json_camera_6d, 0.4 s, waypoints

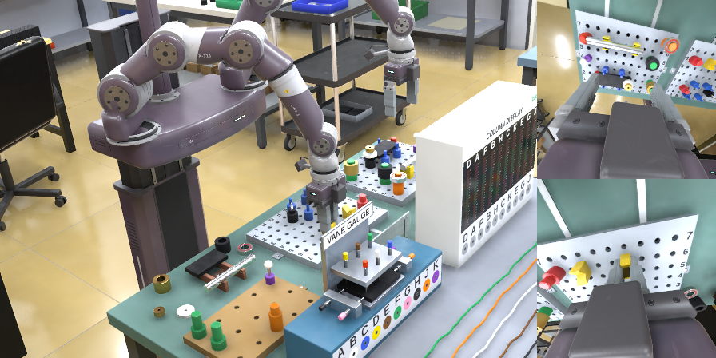R 144 110 1618, 10 89 45, -66 40 -64, 16. L 353 -196 1793, 9 89 45, -67 39 -63, 94. Base. Camera 892, -10 -89 -46
{"right": {"position": [0.144, 0.110, 1.618], "rotation": [0.742, 0.238, -0.626, -0.663, 0.396, -0.635], "gripper": 0.016}, "left": {"position": [0.353, -0.196, 1.793], "rotation": [0.737, 0.246, -0.630, -0.669, 0.394, -0.630], "gripper": 0.094}, "base": [0.000, 0.000, 0.000]}

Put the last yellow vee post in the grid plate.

{"right": {"position": [0.144, 0.111, 1.618], "rotation": [0.742, 0.239, -0.626, -0.663, 0.395, -0.636], "gripper": 0.031}, "left": {"position": [0.354, -0.195, 1.793], "rotation": [0.737, 0.246, -0.630, -0.669, 0.394, -0.629], "gripper": 0.094}, "base": [0.000, 0.000, 0.000]}
